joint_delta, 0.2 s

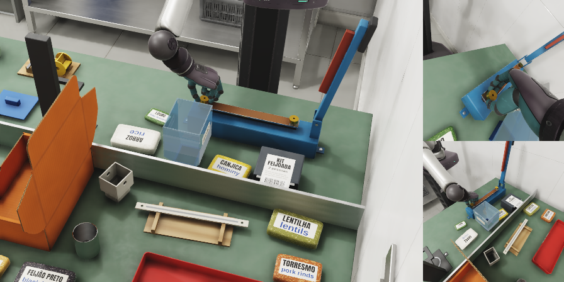R joints 48 70 34 54 -2 86 -126, 551 -225 927, -1 2 -100, -16 99 2, 20, tips 15 27 124, 24 61 125, 6 63 126, -10 43 56, -22 42 51. Torso joints 741. Base. Camera 1843 -239 2055, -70 2 -71, -1 100 4

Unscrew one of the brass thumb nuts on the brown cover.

R500502499499501496503485t500504499i500498499m500497499r500499501l500500500
